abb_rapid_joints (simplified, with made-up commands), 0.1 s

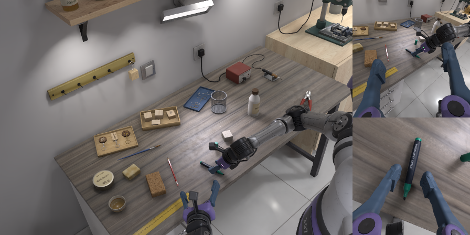R joints 33 51 -49 117 -154 88 74, 496 -313 33, 50 -22 -84, -41 -91 0, 37. L joints 38 17 -29 105 -96 62 -11, 502 -17 255, 16 -96 -22, -88 -24 40, 100. Torso joints 143. Camera 355 641 1162, 22 -72 -66, -97 -23 -7
T_ROB_R: MoveAbsJ [32.8,50.8,-49.1,117.0,-154.3,88.0,74.4], v10, fine, tool0;
T_ROB_R: g_MoveTo 36.7;
T_ROB_L: MoveAbsJ [38.2,17.1,-28.9,104.6,-96.5,62.2,-10.6], v10, fine, tool0;
T_ROB_L: g_MoveTo 100.0;
Set_torso [142.9];

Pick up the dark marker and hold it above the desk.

T_ROB_R: MoveAbsJ [31.8,50.2,-49.5,115.2,-155.2,86.3,74.7], v150, fine, tool0;
